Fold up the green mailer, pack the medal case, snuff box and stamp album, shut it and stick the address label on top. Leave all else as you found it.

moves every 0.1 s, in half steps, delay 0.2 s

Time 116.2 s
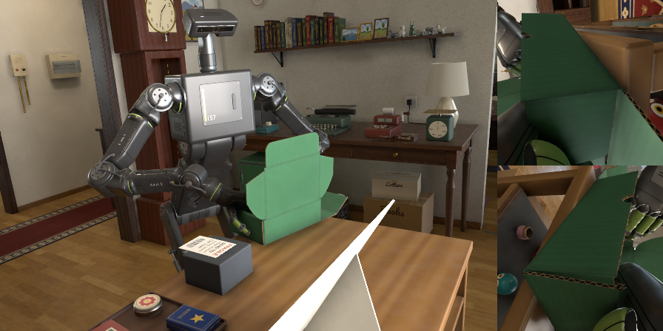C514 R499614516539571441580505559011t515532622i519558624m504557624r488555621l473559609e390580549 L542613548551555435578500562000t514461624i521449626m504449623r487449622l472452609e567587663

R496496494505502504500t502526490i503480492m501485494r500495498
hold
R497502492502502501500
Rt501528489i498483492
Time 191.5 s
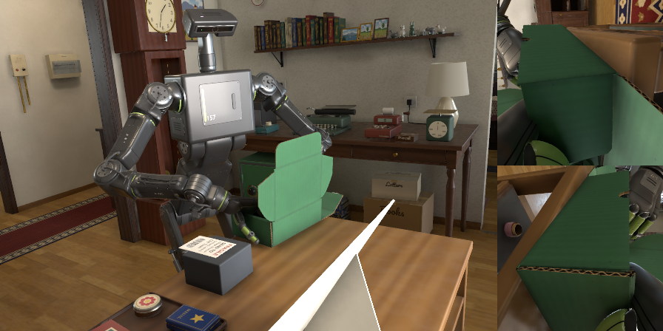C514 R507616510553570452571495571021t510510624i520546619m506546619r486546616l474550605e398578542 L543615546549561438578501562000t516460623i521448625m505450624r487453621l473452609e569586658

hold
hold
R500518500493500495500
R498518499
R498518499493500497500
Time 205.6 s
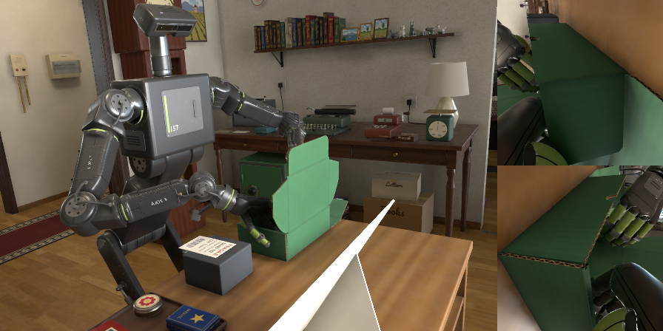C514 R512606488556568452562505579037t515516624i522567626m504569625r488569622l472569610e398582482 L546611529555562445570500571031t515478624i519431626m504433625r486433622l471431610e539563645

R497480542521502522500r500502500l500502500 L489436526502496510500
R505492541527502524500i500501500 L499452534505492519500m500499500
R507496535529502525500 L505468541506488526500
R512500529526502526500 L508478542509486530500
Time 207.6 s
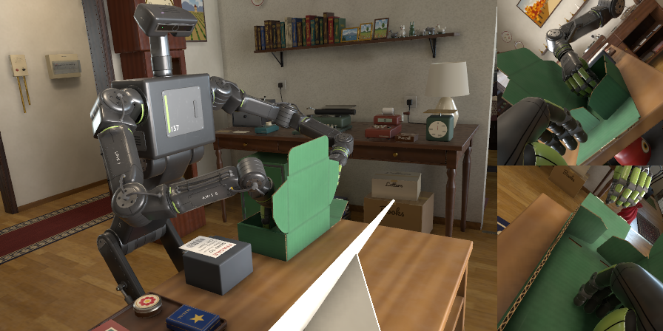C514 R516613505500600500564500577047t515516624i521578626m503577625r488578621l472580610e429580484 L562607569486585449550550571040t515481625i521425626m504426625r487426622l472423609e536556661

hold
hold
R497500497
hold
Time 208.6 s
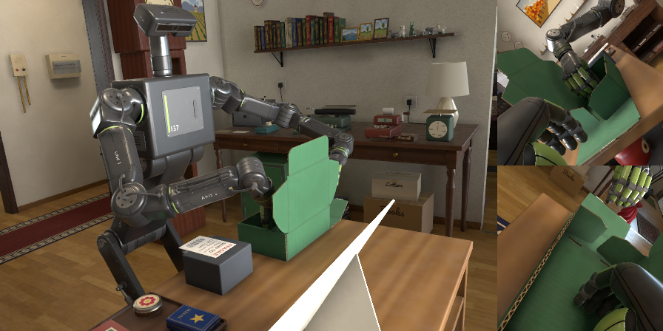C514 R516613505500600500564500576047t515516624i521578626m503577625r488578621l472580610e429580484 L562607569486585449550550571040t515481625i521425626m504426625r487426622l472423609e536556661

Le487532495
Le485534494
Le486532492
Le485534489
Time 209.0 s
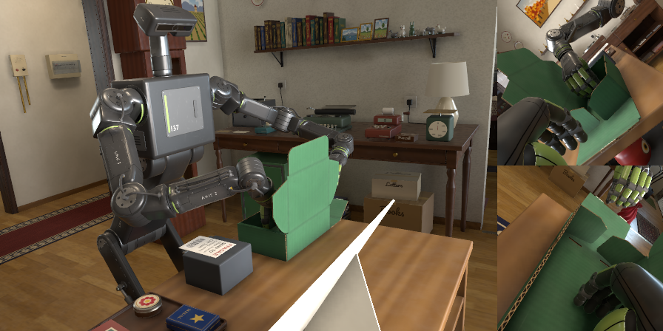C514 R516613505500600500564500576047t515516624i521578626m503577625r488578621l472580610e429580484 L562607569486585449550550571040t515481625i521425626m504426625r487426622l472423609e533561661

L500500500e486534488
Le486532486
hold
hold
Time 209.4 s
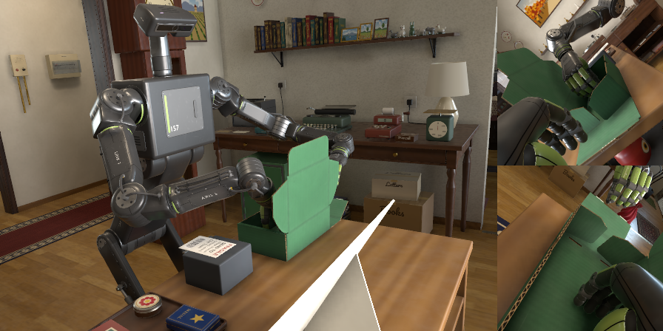C514 R516613505500600500564500576047t515516624i521578626m503577625r488578621l472580610e429580484 L562607569486585449549550571040t515481625i521425626m504426625r487426622l472423609e530568659

hold
R503516493 L491508490t500494500i500506500m500505500r500506500l500505500
R508530486 L487516479
R504532491 L486520472t500494500i500506500m500505500r500506500l500505500
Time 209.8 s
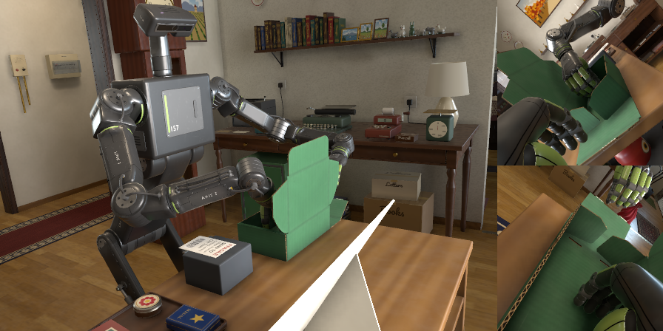C514 R516613505500600500564500577047t515516624i521578626m503577625r488578621l472580610e429580484 L562607569486585449549550571040t515480625i521426626m504426625r487426622l472424609e529571658

R499526497 L486518472t500495500i500506500m500506500r500506500l500505500
R496522498 L485518474t500495500i500506500m500505500r500506500l500505500
Rm501501500 L487516475t500495500i500506500m500506500r500506500l500505500
Rt499502500 L491508481t500495500i500507500m500506500r500506500l500505500
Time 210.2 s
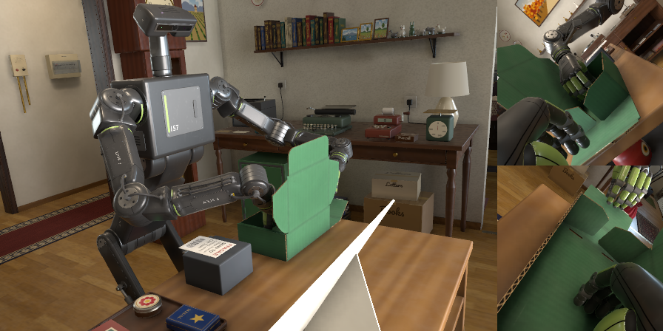C514 R517617503501600500564500576048t516515624i521577625m504577625r488578621l472580610e430580485 L559611563486585449549550571024t515473625i521434626m504434626r487434622l472431609e528573655

L494500489t500495500i500507500m500506500r500506500l500505500
Rt498502500 L495494491t500495500i500507500m500506500r500506499l500505500
L494494493t500494500i500507500m500506500r500506499l500505500
Rt497503501 L494494493t499494499i500506499m500506499r500506500l500505500
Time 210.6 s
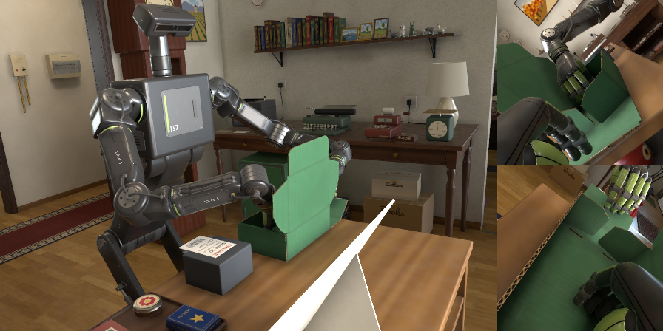C514 R517617503500600500564500576048t516515624i521577625m504577625r488578621l472580610e430580485 L557612560486585450549550571010t515467625i521443626m504441626r487442622l472437609e528575653

L494494493t499494499m500506499l500505500
L494494493t500494498i500505498m500501499r500506500l500510500
Rt497503500 L495492491503500499500t502487495i499508497m500501499
Rt496503500 L490484487511500494500t503480492i499511496m501503498r501504498
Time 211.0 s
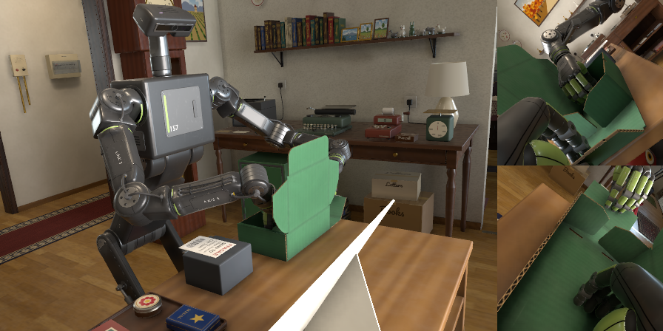C514 R517617503500600499565500576048t516515625i521578625m504578625r488578621l472580610e430580485 L556610559486585449549550571001t515463625i521448626m504448625r487448622l472444609e528575653

L486474481521500487500t503479491r501505498
Rt496504500m499500500 L483470478527500483500
L482470475528500479500t503479492r501504498l501502499
L482472475528500479500r501505498
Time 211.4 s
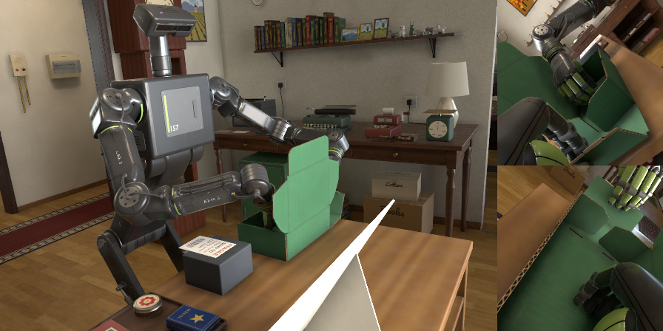C514 R517617503500600499565501576048t516515625i521578625m504578625r488578621l472580610e431580485 L554606557492591459553539576000t515463624i521450625m505448624r487449622l472450610e530572653

Rt496504499 L482472475530498480500i499508497
L480472474530498480500
Rt495504499m501500500 L479474472530498480500
L476474468529498482500
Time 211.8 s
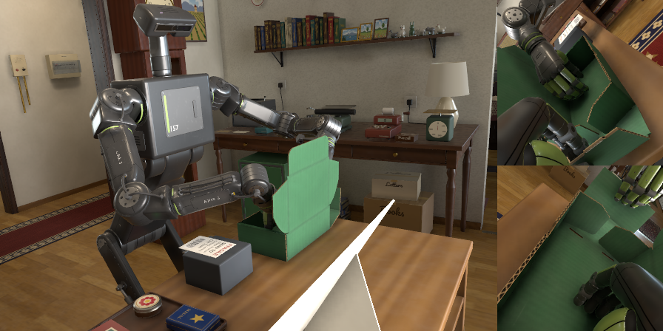C514 R517617503500600499565501576048t516515625i521578625m504578625r488578621l472580610e431580485 L551600552508598480557512581000t515463624i521450625m505449624r486450622l472450609e536565649

Rt495505500 L473474465527500481500r502505498
L471476460525500482500l500501500
L469478455524498484500
L465482453515498489500
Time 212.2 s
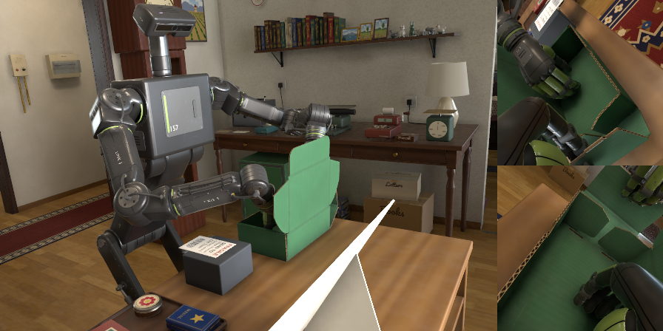C514 R517617503500600500565500576048t516515624i521578625m504578625r488578621l472580610e430580485 L547594546522597501557486581000t515463624i521450625m505449624r487450622l472450609e542561637

Rt495505499 L465488453506498496500i499507497r501505497l500502499
L469494455
L471500460
Rt494505500 L482504475i500505498m499501500r501504498
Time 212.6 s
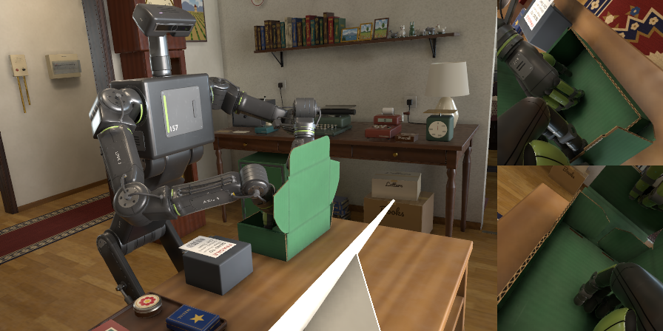C514 R517617503500600499565500576047t516516624i521578625m505578625r488578621l472580610e430580485 L540590537529595511555474579000t515464625i521451625m505449624r488450622l472449610e544558622

Rm499500501 Lt504478492
Rt494505500m499500500 L501508498499498502500
hold
L504508502t503483494i499504498m500500499r500503498l500503499
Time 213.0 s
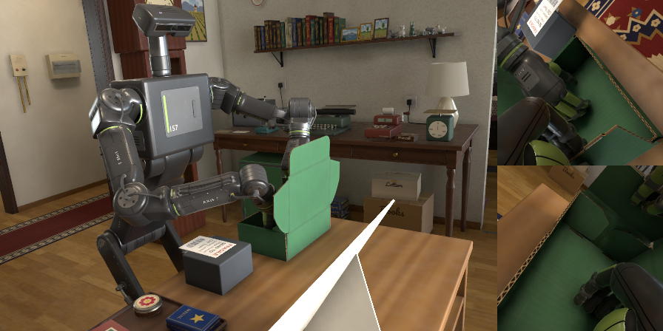C514 R517617503500600500565500576047t515516624i521578625m504578625r488578621l472580610e430580485 L536589533530595511555474579000t515464625i521451625m504449624r488449622l472448610e543558616

L511508509499500502500t501494499i500501500m500500499r500501499l500501500
L518508520t500501500i500499500m500499500r500499500l500499500
L523508527t500503500i500497500m500497501r500497500l501499499
L526504530t500504500i500494501m500495501r500496500l499496500
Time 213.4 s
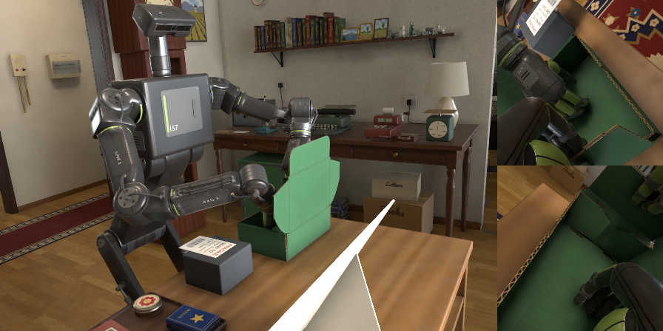C514 R517617503500600499565500576047t515516625i521578625m504578625r488578621l472580610e430580485 L538589534530595511556473579001t516465625i521450625m504449624r488449622l473448610e544558617

Ri500499499 L529490534493500506500t499514499i501477499m500488500r500480501l499480500
L529478538485500511500t499527498i500468500m500478501r500476500l499471500
Ri500499500 L529476538476500516500t500519499i500477499r500482499
L531480539472500521500t500508499i500487499m500485500r500490499l501489499
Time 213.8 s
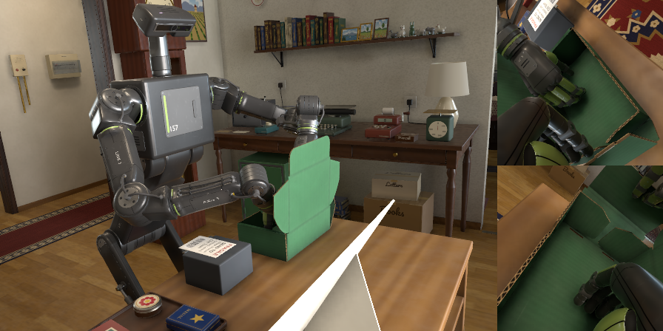C514 R517617503500600499565501576046t515516624i521577625m504578625r488578621l472580610e430580485 L543588541527596507556478580021t515475625i521439627m504439624r488436623l472435611e544558624

Rm501500500 L538492540469498522500t500498500r500494500l500497499e487500577
L544502540469496522500r500496500e483504573
Ri500501500 L548508542470496520500
Rm500500501 L548512542468496519500
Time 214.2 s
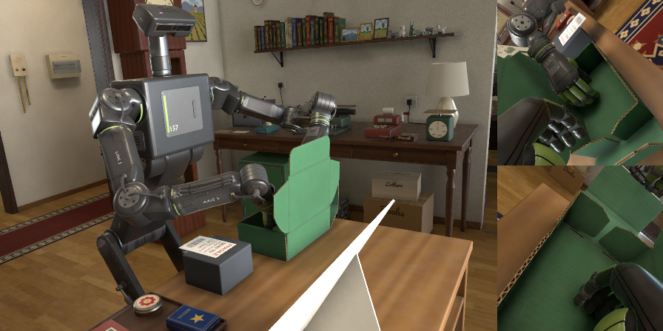C514 R517617503500600499565501576046t515516625i521577625m504578625r488578621l472580610e430580485 L550584549512598486557504582053t515488624i521420625m504421625r488420622l473418609e543558641

L548518542468496519500
Rt495504499 L545524543471498518500
L540536539473500517500
L532544533477500514500
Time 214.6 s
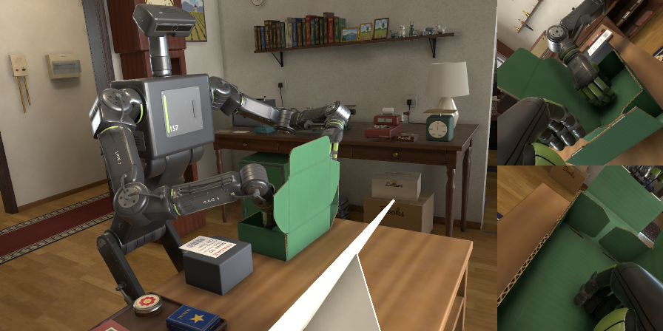C514 R517617503500600499565501576047t515516625i521578625m504577625r488578621l472580610e430580485 L560587558498593463552532579052t515487624i521419625m504420625r488419622l472417609e537562653

Rt495505499 L516530518488500508500
Rm500502500 L505512504
Rm499502501
R496520498
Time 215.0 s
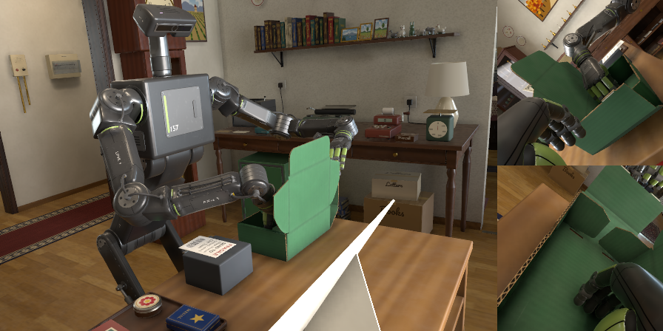C514 R517617503500600500565500576047t515515624i521578625m504577625r488578621l472580610e430580485 L566593563491586451548547574052t515487624i521419625m504420625r488419622l472417609e533567655

Rt495505500 L499502497500500500500
Ri500499501
Rm500502501 L497512497494500504500
L490528492485500511500
Rt496505500m500503501 L484540482476500516500
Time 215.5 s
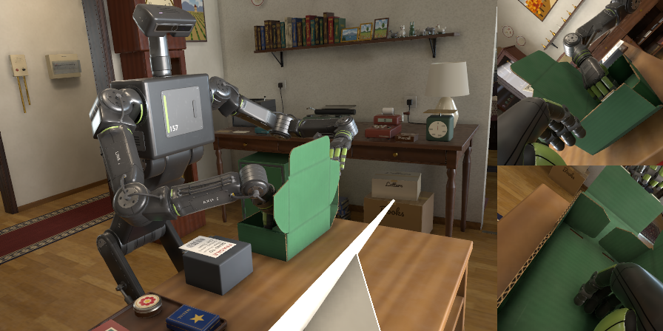C514 R517617503500600500565500576047t514516624i521578625m504577625r488578621l472580610e430580485 L566593563491586451548547574052t515487624i521419625m504420625r488419622l472417609e533567655

Rt497505500 L478544476471498518500
L471532466473498519500
Ri500500499 L466514458479500515500
Rt498504499 L464498452485500511500e486522481
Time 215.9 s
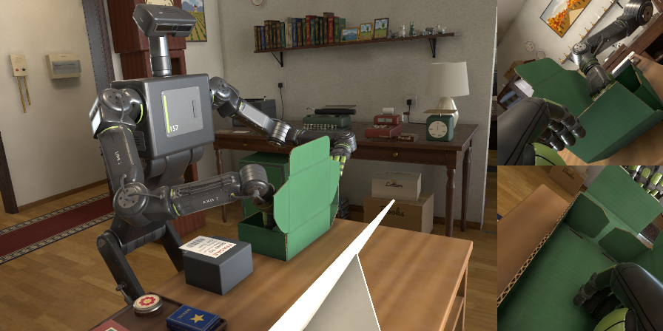C514 R517617503500600500565500576046t514517624i521578626m504578626r488578621l472580610e430580485 L562599560482576437542564565052t515487624i521419625m504420625r488419622l472417609e528575652

Rm500502500 L463492450488500508500e489516485
L463494450489500506500
Rt498503500 L465500449486502507500i500500501
L465504449485502509500
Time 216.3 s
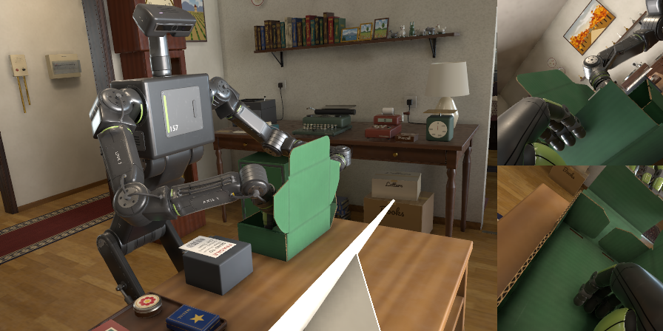C514 R517617503500600500565500576046t514517624i521577625m504578625r488578621l472580610e430580485 L554599550476565428536575555052t515487624i521419625m504420625r488419622l472417609e525581647

Rt499503501 L465506449486502507500
L468504452488500504500
L470498457493498497500
Rt499502500 L476494470496496494500e493506497
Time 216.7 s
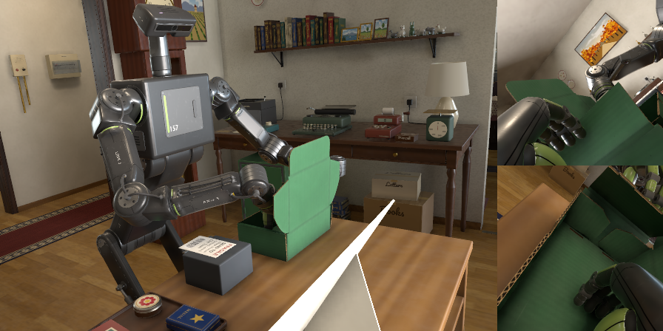C514 R517617503500600499565500576046t514517624i521578625m504578625r488578621l472580610e430580485 L546599538471555422532583547052t515487624i521420626m504420625r488419622l472417609e521587639

Le498500504
Lt500497500
Rt499502500m499501501 L497502497t501497500i500501499r500504500l500503500
Rt499502500 Lt501493500i500504499m501501500r500506500l500506500
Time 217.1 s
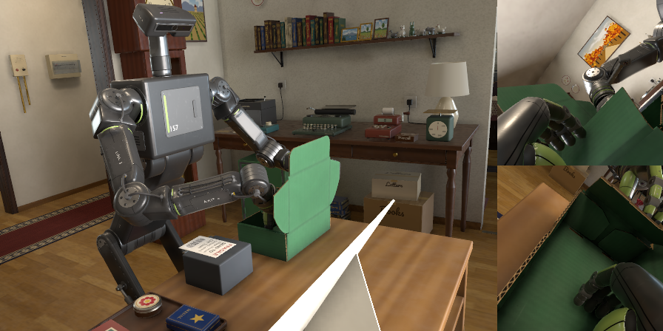C514 R517617503500600499565501576046t515517625i521578625m504578625r488578621l472580610e430580485 L542598532474553419533584544055t514490624i521420626m504420625r488419622l472417609e519589637

L498504495502498494500t501491500
L497506492510494487500i500503500
L495508491516490478500m500501500
L494508489518488473500
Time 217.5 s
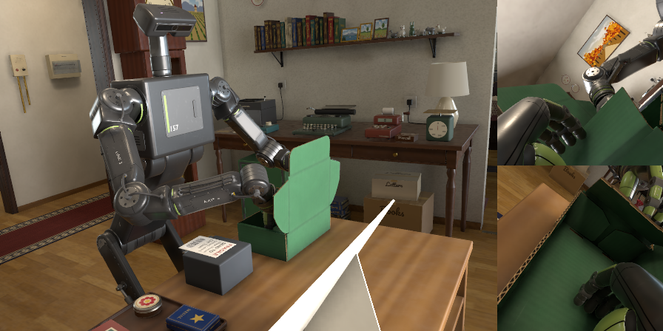C514 R517617503500600499564501577047t514516625i521578625m504578625r488578621l472580610e430580485 L542598532475554419534583545053t514489624i521422625m504421625r488424622l472423609e519589638

L496510490519488471500
Rt500502500 L496510490519488469500
Rm501502500 L496512490518488468500t500493499i500504500m500503500r500503500l500503500e525470523
L497514492518490468500
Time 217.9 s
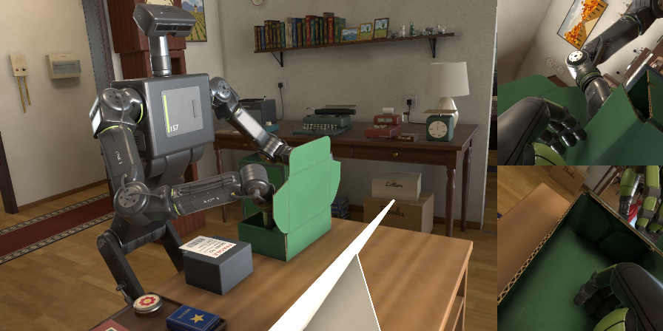C514 R517617503500600499565500576047t514516624i521578625m503577625r488578621l472580610e430580485 L542600531493567426544569558048t515485624i521423625m504422625r488425622l472423609e521586643

L499516493518490468500r500503500
Rt500502500 L499516493516492468500t500495500i500505500m500502500r500503500l500502500
Rm500501501 L499516493516492466500t500495500m500502500l500502500
L498518495516492466500i500505500m500502500r500502500l500503500
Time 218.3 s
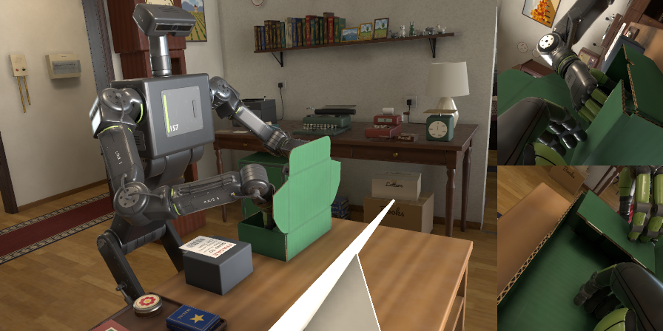C514 R517617503500600499565501576047t514516624i521578625m504578625r488578621l472580610e430580485 L542602530516575436553548570042t515481624i521425625m504424625r488428622l473426609e526580647

L499518497513494469500t501495500i500505499m500503500r500502500l500503500
Rt501502500 L503516499512494470500r500503500l500503500
L504516500512494472500t501495499i500504499m500503500r500503500
L504516500511492474500l500502500
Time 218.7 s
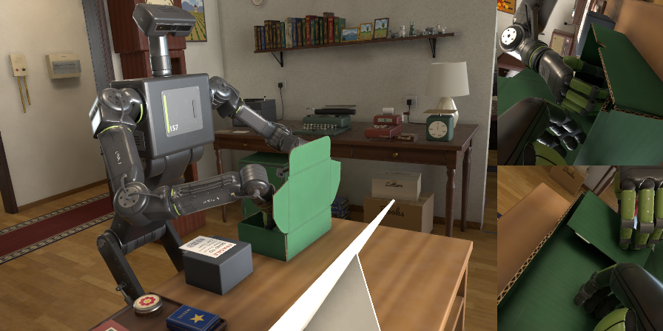C514 R517617503501600499565500576047t514516624i521578625m504578625r488578621l472580610e430580485 L543605530538575446558526577035t515478624i521429625m504427625r488431622l473429609e528577647

L504516500509492473500t500496499i500503500m500502500r500502500l500502500
L504516500509494473500t500496500i500503500m500502500
L504516502511494474500t500496500i500504500
L504516500510494476500t500495500i500505500m500503500r500502500l500502500
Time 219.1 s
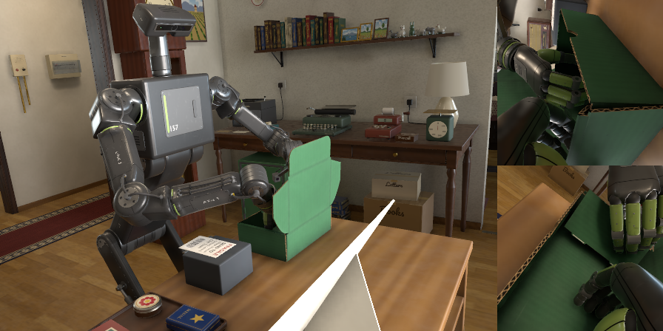C514 R517617503501600499564500576047t515516624i521578625m504578625r488578621l472580610e430580485 L544607530555570454557509581028t515474623i521431624m504430625r488434622l473432609e526581645

Rm500500501 L504512500508496482500t500495499i500505500m500503500r500502500l500503500
Lt500494499i500507499m500503500r500503500l500503500
Lt501493498i500508498m500503499r500503500l500503500
L506508502500500500500t501492498i500509498m500503499
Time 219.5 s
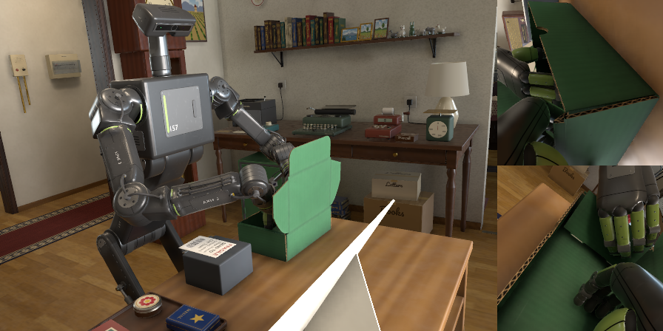C514 R517617503501600499564500576047t515516624i521578625m504579625r488578621l472580610e430580485 L545609530568562460555494584021t515469623i521433625m504433625r488436622l473434609e522585642

Lt501491497i500510498m500503499r500502500l500502500
Rt501501501 L504506502t501490497
Rm500499500 Lt501489497i500511498m500502500
Lt501488497i499512497m500502500
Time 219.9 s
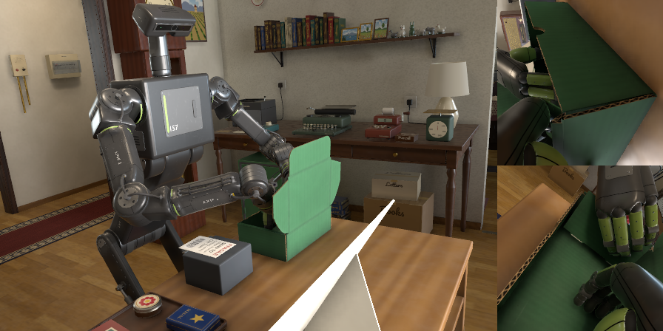C514 R517617503501600500564500576047t515516624i521578625m504578626r488578621l472580610e430580485 L545609530568561460555494584018t515468623i521433625m504437624r488439622l473437609e522585643

L504516502t501487496i499513497m500503500r500501500l500501500
L504534502t502485495i499514496m500504499r500502500l500502500
Rt502501500 L504546500t503484495i500514496m500504499
L503550499t505482494m500504499
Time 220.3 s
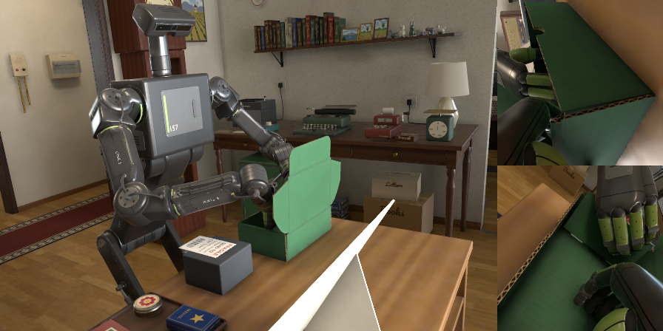C514 R517617503501600499564500576047t515516625i521578625m504578626r488578621l472580610e430580485 L545609530568561460555494584016t514467623i520434625m504438624r488440622l473438609e522585643

L500540500t506482494m500504499r500501500l500501500
L499536502t504481493i500510497
L500538500t505480492
Rt503501500m500501499 L500538500t505479492i500510497
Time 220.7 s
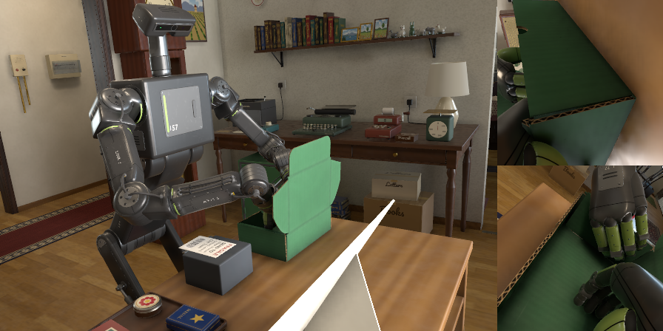C514 R517617503501600499564500577047t514516624i521578625m504577625r488578621l472580610e431580485 L546614530568561460554494584009t513465622i520441624m504441624r488442622l473440609e521586643

L500540500t506479492m500502499
Rm500501500 L500540500t507478491i500510496m500503499
Rt504501501 L500540500t507477490
Rm500500501 Lt507476490i499510496
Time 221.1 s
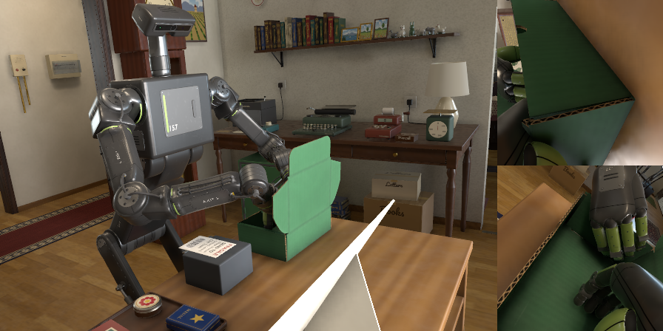C514 R517617503501600499564500577047t514516624i521578625m504578625r488578621l472580610e431580485 L546614530568562461554494584007t511464622i521443624m504442623r488442622l473440609e521586642

Lt508475489i499510496
Rt505501500 Lt508476490
Lt507481492i500509496
Rm500499500 Lt499515500
